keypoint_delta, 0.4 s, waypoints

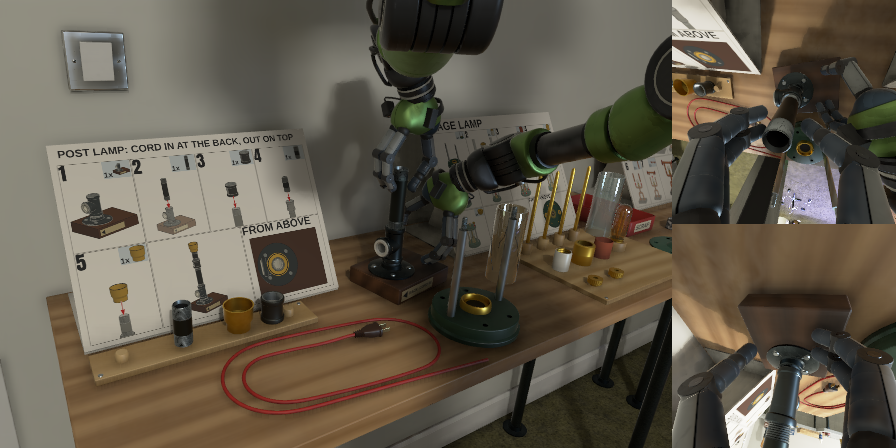R 170 388 897, -43 90 -9, 67 25 -70, 60, tips 0 -39 145, 12 38 146, -12 38 147. L 125 250 851, -15 98 -9, 85 17 50, 36, tips 0 28 145, 12 -26 146, -12 -26 146. Base. Camera 451, 2 36 93, 100 -5 0

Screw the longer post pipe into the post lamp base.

R502508496491496505504502496t500500500i500516501m500500500 L500501501489498493511502505t500490500i500509500m500504500 B500500500
